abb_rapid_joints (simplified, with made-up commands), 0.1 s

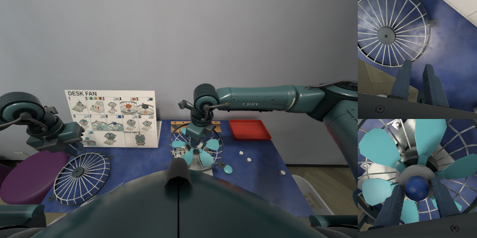R joints 83 31 -93 116 -98 87 -150, 364 -71 977, 0 0 -100, 83 -56 0, 41. L joints 96 90 -104 130 -95 84 -120, 309 360 991, -1 1 -100, 33 -95 -1, 19. Torso joints 461. Base. Head 0 48. Camera 108 0 1387, 67 0 -74, 0 -100 0
T_ROB_R: MoveAbsJ [83.3,30.5,-92.7,116.4,-97.8,87.0,-149.8], v10, fine, tool0;
T_ROB_R: g_MoveTo 41.5;
T_ROB_L: MoveAbsJ [96.4,89.5,-104.5,130.2,-95.1,84.5,-120.0], v10, fine, tool0;
T_ROB_L: g_MoveTo 18.8;
Set_torso [460.6];
Set_base [0.0,0.0,0.0];
Set_head [-0.1,48.1];

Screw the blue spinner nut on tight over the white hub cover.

T_ROB_R: g_MoveTo 4.0;
Set_base [0.1,0.1,0.0];
